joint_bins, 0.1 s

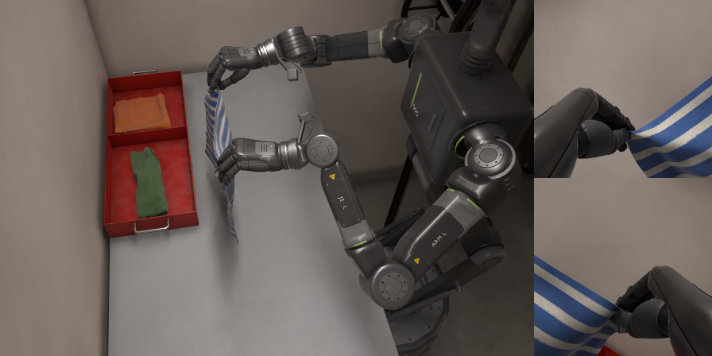R joints 55 33 -36 119 15 -77 43, 567 -149 366, 64 7 -77, 76 8 64, 0, tips 16 46 124, 21 55 127, 5 48 126, -13 47 122, -28 49 109. L joints 59 31 -42 117 15 -77 46, 569 117 368, 64 -9 -76, -75 11 -65, 0, tips 16 -52 122, 24 -56 127, 5 -40 120, -12 -47 121, -28 -49 109. Torso joints 371. Base. Camera 585 825 1234, -9 -61 -79, -99 15 0

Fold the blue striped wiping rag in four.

128 128 128 128 128 128 128 0 128 128 128 128 128 128 128 128 128 128 128 128 128 128 128 128 128 128 128 128 128 128 0 128 128 128 128 128 128 128 128 128 128 128 128 128 128 128 128 128 128 128
